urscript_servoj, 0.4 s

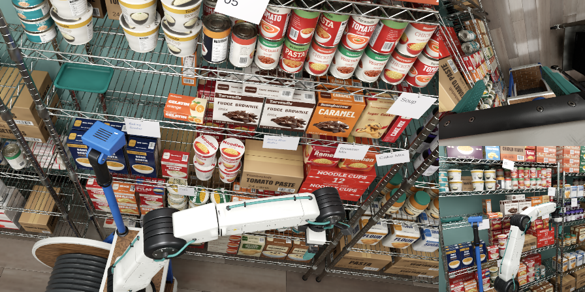R joints -14 15 72 1 93 13, 795 108 1271, 0 1 -100, 1 -100 -1, 110. Camera 496 -381 2378, 0 59 -81, 99 9 7
servoj([-0.2364, 0.2564, 1.2499, 0.0133, 1.6285, 0.2227])
rq_move(0)

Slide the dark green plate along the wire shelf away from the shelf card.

servoj([-0.3122, 0.0844, 1.4097, 0.1065, 1.6106, 0.1880])
rq_move(32)
